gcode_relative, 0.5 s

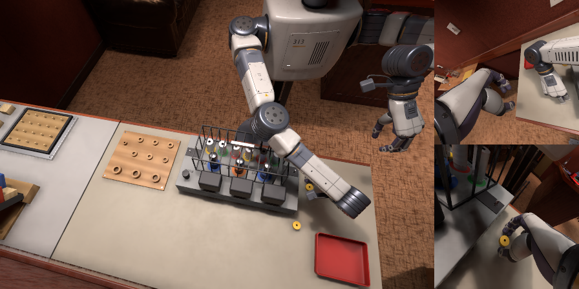R 528 2 14, -1 -13 -99, -100 10 0, 36, tips 15 22 124, 23 72 125, 7 73 125, -10 40 66, -21 39 60. L 483 133 271, 2 1 -100, -97 -26 -2, 28, tips 15 -25 125, 23 -68 125, 6 -68 125, -10 -40 66, -21 -39 60. Base. Camera 779 -325 854, -48 -2 -88, 4 100 -4

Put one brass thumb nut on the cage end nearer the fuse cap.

T1 G91 G1 X0.3 Y-0.2 Z-1.7 A0.0 B0.0 C0.0 S29.4
T1 M100 (thumb) -0.1 5.6 0.1
T1 M100 (index) 0.0 -3.4 0.2
T1 M100 (middle) 0.0 -5.6 0.1
T2 G91 G1 X0.0 Y0.0 Z0.0 A0.0 B0.0 C0.0 S33.4
T2 M100 (thumb) 0.2 4.1 0.0
T2 M100 (index) 0.0 -4.1 0.0
T2 M100 (middle) 0.0 -4.1 0.0
